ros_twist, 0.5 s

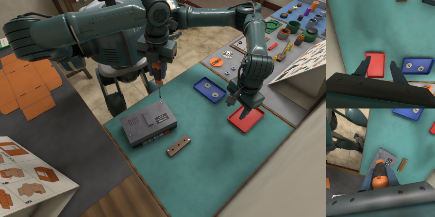R 329 57 236, 2 -7 -100, 69 73 -3, 32. L 508 287 112, 0 0 -100, -100 -8 0, 55. Base. Camera 756 -77 676, -53 18 -83, 39 92 -5

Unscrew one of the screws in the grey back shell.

right_twist: {linear: {x: -0.004, y: 0.001, z: 0.000}, angular: {x: -0.13, y: 0.03, z: -2.04}}
right_gripper: {position: 0.000}
left_twist: {linear: {x: 0.000, y: 0.000, z: 0.000}, angular: {x: 0.00, y: 0.00, z: 0.00}}
left_gripper: {position: 0.055}
cmd_vel: {linear: {x: 0.000, y: 0.000}, angular: {z: 0.000}}
